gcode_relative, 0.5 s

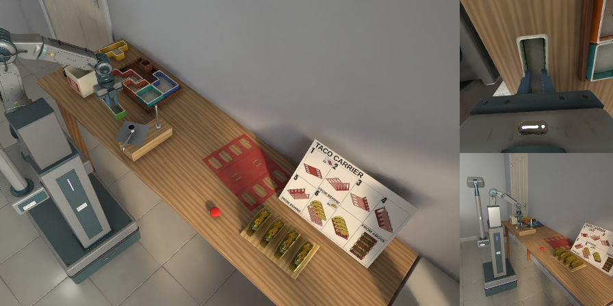R -33 -334 90, 0 0 -100, -7 -100 0, 21. Base. Camera -1175 141 1300, 40 -46 -80, -69 -72 7

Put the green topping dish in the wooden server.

G91 G1 X79.8 Y-89.8 Z13.6 A-0.1 B-0.5 C34.6 S26.2
